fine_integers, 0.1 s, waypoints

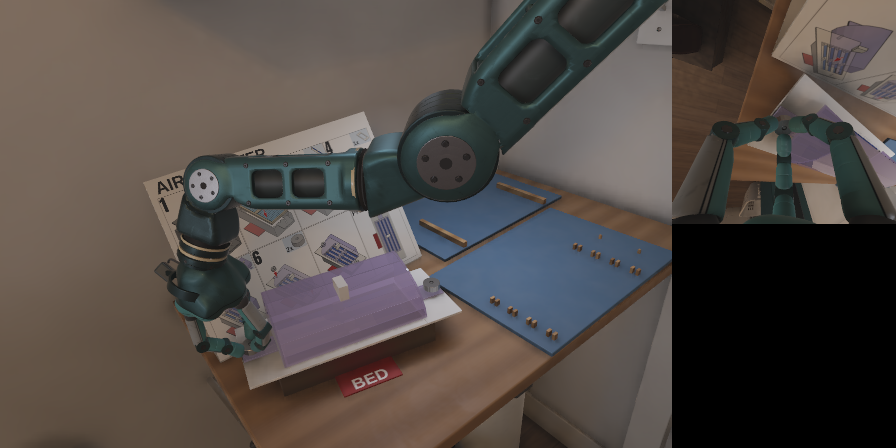R 366 403 74, 2 -22 -98, 11 -97 22, 14, tips 0 -17 151, 14 8 150, -12 7 149. Base. Camera -157 422 525, 83 -27 -49, -37 -92 -12
36618,40293,7379,29184,1583,195,1444,0,-1687,15120,1350,780,14991,-1222,705,14935,0,0,0

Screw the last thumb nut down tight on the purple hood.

36619,40294,6778,29219,1581,173,1172,0,909,13522,-1449,-920,12890,1279,-795,13031,-11,0,-2
